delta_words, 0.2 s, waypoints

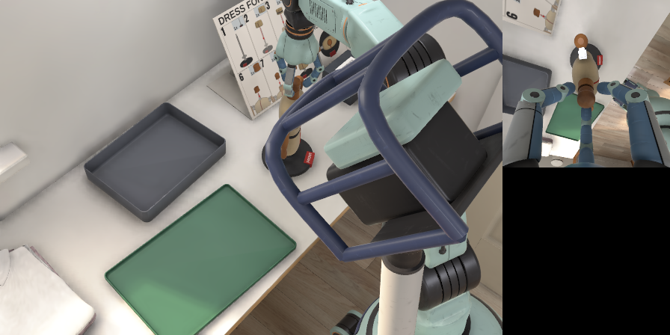R 112 950 1001, 0 100 0, 64 0 -77, 39, tips 0 -28 146, 24 14 146, -24 14 146. Base. Camera 1218, 1 78 62, 100 -1 0

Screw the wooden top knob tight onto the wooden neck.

R up 1 away 1 ccw 48 open 1i500500501m500500501 B500501500
